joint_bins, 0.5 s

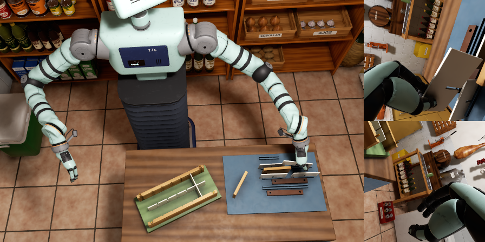R joints 11 61 -15 117 57 -57 17, 475 -319 203, 39 -16 -91, 79 56 24, 24, tips 13 21 105, 18 57 105, 3 57 105. L joints 9 54 11 78 61 -67 -12, 456 629 152, 5 45 -89, -99 15 2, 0, tips 13 -32 104, 18 -43 106, 3 -45 105. Torso joints 400. Base. Camera 910 164 1487, -45 -2 -89, 4 100 -4

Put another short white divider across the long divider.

128 128 128 128 128 128 128 76 128 128 128 128 128 128 128 128 128 155 116 100 155 138 94 137 0 128 128 128 128 128 128 128 128 128 128 128 128 128
